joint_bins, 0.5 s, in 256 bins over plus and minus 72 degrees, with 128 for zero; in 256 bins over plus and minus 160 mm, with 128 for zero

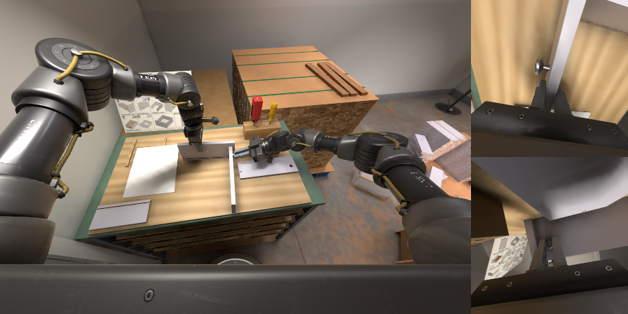R joints 69 25 -101 72 -14 35 -124, 578 -5 951, -5 92 -38, -100 -5 0, 12. L joints 101 12 -126 78 -59 18 -109, 601 162 977, 0 0 -100, -100 -6 0, 16. Torso joints 825. Base. Head 0 52. Camera 126 0 1514, 61 0 -79, 0 -100 0

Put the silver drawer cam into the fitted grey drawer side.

128 127 128 128 128 127 128 0 128 128 128 128 128 128 128 0 128 128 128 128 128 128
